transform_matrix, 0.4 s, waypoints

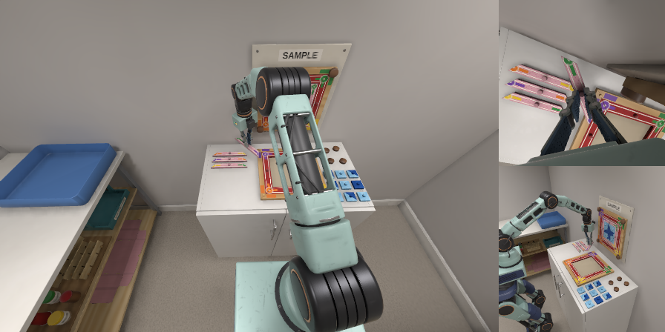R 666 127 882, 7 -8 -99, 60 -79 10, 11. Base. Camera -4 133 1509, 63 -1 -77, -2 -100 0
matrix: 0.797 0.600 0.069 0.666 0.604 -0.793 -0.075 0.127 0.009 0.101 -0.995 0.882; gripper: 0.011
base: 0.000 0.000 0.000

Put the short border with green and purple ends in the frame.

matrix: 0.995 0.101 0.015 0.645 0.102 -0.990 -0.099 0.078 0.005 0.100 -0.995 0.882; gripper: 0.000
base: 0.000 0.000 0.001
